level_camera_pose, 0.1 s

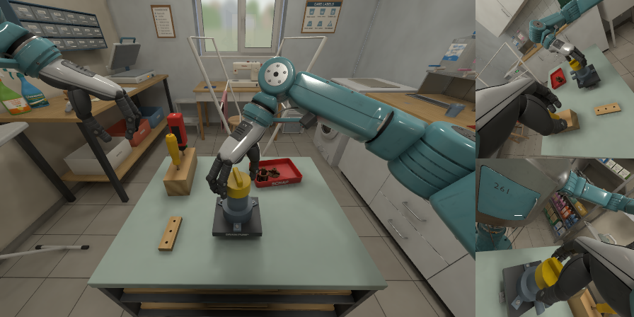R 0 262 278, -1 100 -1, -80 -1 -60, 70, tips 15 4 125, 24 89 126, 6 89 125. L -251 161 319, 0 100 0, -91 0 -42, 25, tips 15 -27 125, 24 -67 125, 6 -66 125. Base. Head 0 35. Camera 1284, 0 57 82, 100 0 0
R500565319499600499420499440070t500500500i500500500m500500500 L437540330500600500409500458025t500500500i500500500m500500500 B500500500 E500500

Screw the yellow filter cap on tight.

R500566319500600500455500410070m500501500
